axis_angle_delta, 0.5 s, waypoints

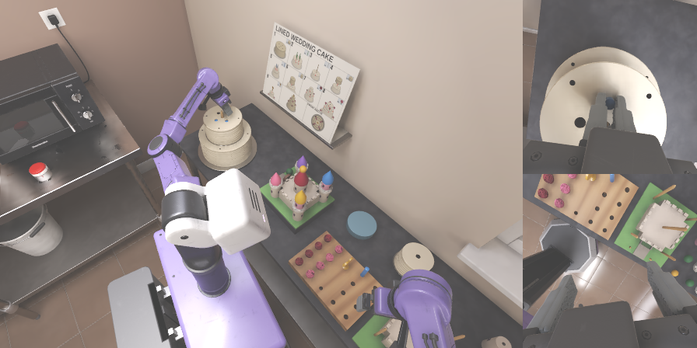R 372 -197 351, 8 11 -99, 78 -62 0, 94. L 371 760 233, 32 7 -94, 19 -98 -1, 12. Base. Camera 61 -216 1073, 27 55 -79, 89 -45 -2

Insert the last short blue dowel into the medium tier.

right position: 0.1 0.0 0.0; rotation: 0.15 -0.06 0.99 0.5
left rotation: -0.01 -0.84 -0.55 1.0; gripper: 2.5
base: 0.0 0.0 0.0
